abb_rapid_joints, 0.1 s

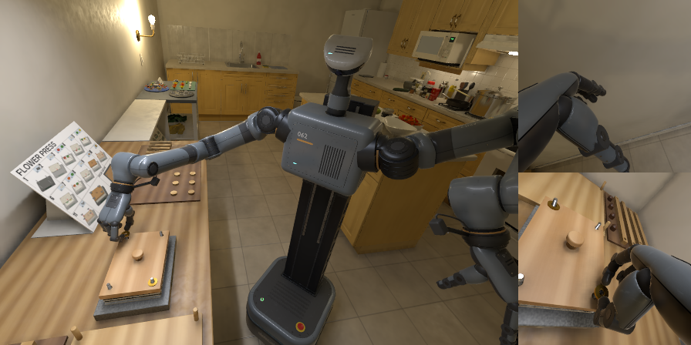R joints 19 53 -7 94 63 -68 -11, 616 -396 954, 1 0 -100, 92 40 0, 8, tips 17 28 108, 25 61 109, 6 44 66, -13 42 58. L joints 61 136 -60 130 -97 72 -99, 379 443 1116, -1 0 -100, -50 -87 1, 96, tips 17 13 122, 29 -106 123, 6 -107 125, -18 -107 121. Torso joints 693. Camera 839 223 1548, -72 -45 -53, -57 82 8
T_ROB_R: MoveAbsJ [18.5,53.5,-6.6,94.4,62.8,-68.0,-10.8], vmax, fine, tool0;
T_ROB_R: g_MoveTo 8.0;
T_ROB_R: Set_thumb [17.0,28.0,107.7];
T_ROB_R: Set_index [25.2,60.9,108.7];
T_ROB_R: Set_middle [5.6,44.1,65.6];
T_ROB_R: Set_ring [-13.5,42.1,58.1];
T_ROB_L: MoveAbsJ [60.9,135.8,-60.3,130.1,-97.2,71.6,-98.9], vmax, fine, tool0;
T_ROB_L: g_MoveTo 96.0;
T_ROB_L: Set_thumb [16.9,12.6,122.0];
T_ROB_L: Set_index [29.1,-106.0,123.5];
T_ROB_L: Set_middle [5.6,-106.9,124.6];
T_ROB_L: Set_ring [-18.0,-107.0,121.0];
Set_torso [693.5];

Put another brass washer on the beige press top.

T_ROB_R: MoveAbsJ [18.3,53.1,-7.0,94.0,62.5,-67.3,-11.2], vmax, fine, tool0;
T_ROB_R: g_MoveTo 0.0;
T_ROB_R: Set_thumb [18.1,29.2,106.2];
T_ROB_R: Set_index [25.3,56.2,106.5];
T_ROB_R: Set_middle [5.6,44.1,66.1];
T_ROB_R: Set_ring [-13.3,42.2,58.0];
